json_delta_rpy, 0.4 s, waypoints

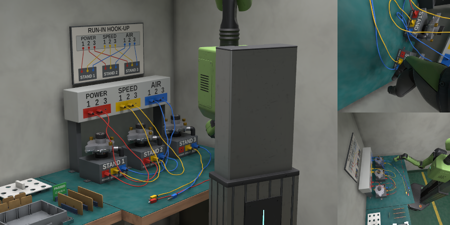R 564 -274 129, 49 -70 -52, 57 71 -41, 9, tips 15 29 124, 15 64 126, 7 43 74, -10 40 66. Base. Camera -1448 896 733, 89 -40 -21, -41 -91 -1

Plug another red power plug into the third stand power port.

{"arm": {"position": {"x": -52.1, "y": -57.0, "z": -13.7}, "rotation": {"roll": 19.1, "pitch": -8.0, "yaw": -21.7}, "grip": 0.09, "thumb": {"thumb_x": 0.4, "thumb_y": 1.0, "thumb_z": -0.2}, "index": {"index_x": -0.1, "index_y": -0.2, "index_z": 0.0}, "middle": {"middle_x": 0.0, "middle_y": 0.0, "middle_z": 0.2}, "ring": {"ring_x": 0.0, "ring_y": 0.0, "ring_z": -0.8}}}
